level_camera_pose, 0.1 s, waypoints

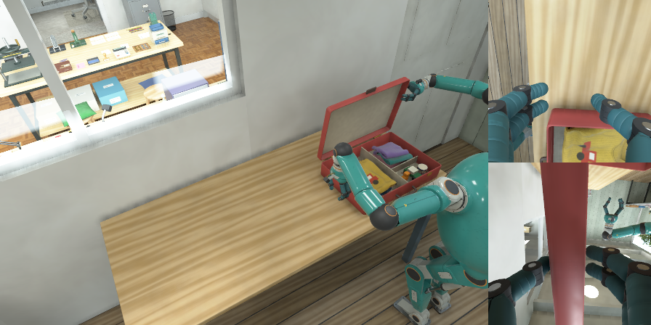R 737 991 1554, -88 0 -47, 46 15 -87, 38, tips 0 -28 145, 12 27 146, -12 27 146. L 311 1122 1010, -1 100 0, -48 0 88, 50, tips 0 34 146, 12 -33 147, -12 -33 147. Base. Camera 1334, -6 67 74, 100 9 0
R684748638412500453546515413038t500500500i500500500m500500500 L578781502499600500452500588050t500500500i500500500m500500500 B500500500

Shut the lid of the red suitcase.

R685748637412500453546517413037 L578781502500600501452500588050
